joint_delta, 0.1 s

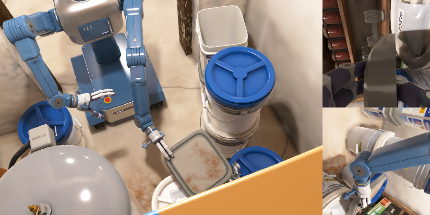R joints 140 7 110 67 -53 -162, 518 -70 693, 9 79 -60, -26 60 76, 126, tips 0 -75 146, 12 74 147, -12 74 147. L joints 81 -16 45 40 54 -33, 804 132 511, 95 27 -15, -18 10 -98, 8, tips 0 12 144, 12 -14 145, -12 -11 145. Torso joints 415. Camera 1345 49 2024, -47 8 -88, 33 94 -9

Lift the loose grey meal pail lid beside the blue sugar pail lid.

R500500501500500499500t500500500i500500500m500500500 L509499512501503503492t500483492i500516493m500511496
